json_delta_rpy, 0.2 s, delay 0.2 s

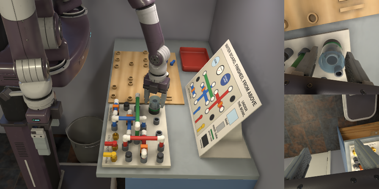R 94 -381 247, 0 0 -100, 0 100 0, 94. L 409 -22 68, -1 1 -100, 93 -36 -1, 59. Base. Camera 322 -905 828, 3 77 -63, 100 -1 4

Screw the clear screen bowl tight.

{"left": {"rotation": {"roll": 0.0, "pitch": -0.1, "yaw": 24.5}}}
